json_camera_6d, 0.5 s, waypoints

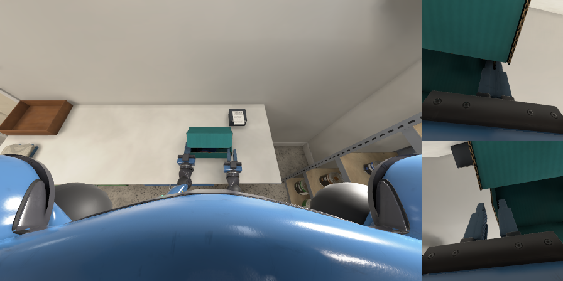R 119 64 819, 2 -87 49, -100 -2 2, 23. L -137 25 839, 1 -89 45, -100 0 1, 3. Base. Head 0 63. Camera 897, 0 -46 -89
{"right": {"position": [0.119, 0.064, 0.819], "rotation": [0.006, 0.490, 0.871, -1.000, -0.018, 0.017], "gripper": 0.023}, "left": {"position": [-0.137, 0.025, 0.839], "rotation": [0.006, 0.454, 0.891, -1.000, -0.005, 0.009], "gripper": 0.003}, "base": [0.000, 0.000, 0.000], "head": [0.000, 1.098]}

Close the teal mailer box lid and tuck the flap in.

{"right": {"position": [0.165, 0.061, 0.795], "rotation": [0.171, 0.675, 0.718, -0.985, 0.116, 0.126], "gripper": 0.033}, "left": {"position": [-0.138, 0.025, 0.839], "rotation": [0.012, 0.458, 0.889, -1.000, 0.001, 0.013], "gripper": 0.004}, "base": [0.000, 0.000, 0.000], "head": [0.000, 1.098]}
